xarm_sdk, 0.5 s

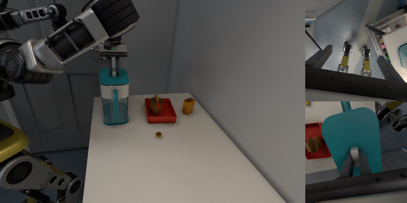R 350 -276 224, 0 0 -100, -64 77 0, 15. L 396 76 222, 0 0 -100, 0 -100 0, 110. Base. Camera -216 -724 501, 79 35 -51, 44 -89 7
right.set_servo_cartesian([350.0, -276.5, 223.6, -180.0, 0.0, -140.2])
right.set_gripper_position(119)
left.set_servo_cartesian([396.4, 76.2, 222.2, -180.0, 0.0, -0.1])
left.set_gripper_position(850)
base.move(0.0, 0.0, 0.0)

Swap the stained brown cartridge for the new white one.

right.set_servo_cartesian([349.8, -276.0, 218.1, -180.0, 0.0, -140.2])
right.set_gripper_position(328)
left.set_servo_cartesian([396.5, 76.6, 222.2, -180.0, 0.0, 0.0])
base.move(0.0, 0.1, 0.0)
